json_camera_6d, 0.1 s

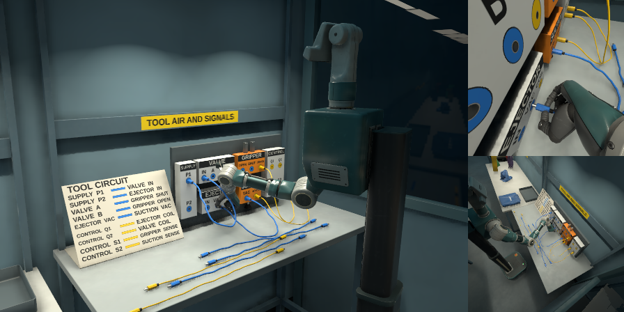R -58 238 1689, -54 75 37, 74 22 63, 2, tips 18 34 106, 18 57 108, 7 45 63, -11 44 55, -22 42 50. Base. Camera 661, 1 -98 -21
{"arm": {"position": [-0.058, 0.238, 1.689], "rotation": [-0.393, -0.619, 0.680, 0.743, 0.221, 0.631], "gripper": 0.002, "thumb": [0.018, 0.034, 0.106], "index": [0.018, 0.057, 0.108], "middle": [0.007, 0.045, 0.063], "ring": [-0.011, 0.044, 0.055], "little": [-0.022, 0.042, 0.050]}, "base": [0.000, 0.000, 0.000]}

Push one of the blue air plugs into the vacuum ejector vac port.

{"arm": {"position": [-0.061, 0.236, 1.692], "rotation": [-0.394, -0.621, 0.678, 0.742, 0.221, 0.633], "gripper": 0.000, "thumb": [0.020, 0.053, 0.095], "index": [0.022, 0.038, 0.095], "middle": [0.007, 0.045, 0.063], "ring": [-0.011, 0.044, 0.055], "little": [-0.022, 0.042, 0.050]}, "base": [0.000, 0.000, 0.000]}
